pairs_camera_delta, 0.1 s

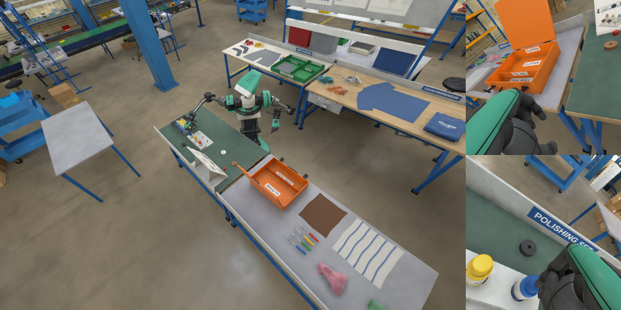R -502 -277 2269, 12 62 77, -85 47 -25, 0, tips 21 44 80, 17 48 125, 6 44 74, -10 40 67, -22 39 60. L 410 -249 2038, -7 67 73, 14 -72 68, 23, tips 15 -21 124, 15 -73 125, 6 -43 74, -10 -40 66, -21 -39 60. Base. Camera 1656, -12 -62 -78

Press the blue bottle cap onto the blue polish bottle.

R: position x=+0 y=+1 z=+2 thumb thumb_x=+0 thumb_y=+0 thumb_z=+0 index index_x=+0 index_y=+0 index_z=+0 middle middle_x=+0 middle_y=+0 middle_z=+0 ring ring_x=+0 ring_y=+0 ring_z=+0 little little_x=+0 little_y=+0 little_z=+0 | L: position x=+0 y=+0 z=+0 grip=-1 thumb thumb_x=+0 thumb_y=+0 thumb_z=+0 index index_x=+0 index_y=+0 index_z=+0 middle middle_x=+0 middle_y=+0 middle_z=+0 ring ring_x=+0 ring_y=+0 ring_z=-1 little little_x=+0 little_y=+0 little_z=-1 | base forward=+0 left=+0 turn_left=+0.0
